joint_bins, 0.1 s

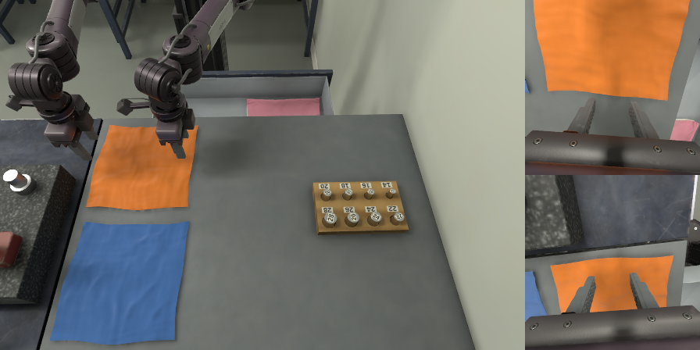R joints 21 -3 -11 75 12 -96 86, 554 -152 983, 0 0 -100, -100 -5 0, 50. L joints 20 -7 -15 75 -11 -96 -60, 537 73 982, 0 0 -100, -100 -5 0, 50. Torso joints 945. Base. Camera 974 288 1626, -49 -2 -87, -5 100 1

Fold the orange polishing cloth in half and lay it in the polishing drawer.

128 128 128 128 128 128 128 117 129 128 128 127 128 128 128 115 128 128 128 128
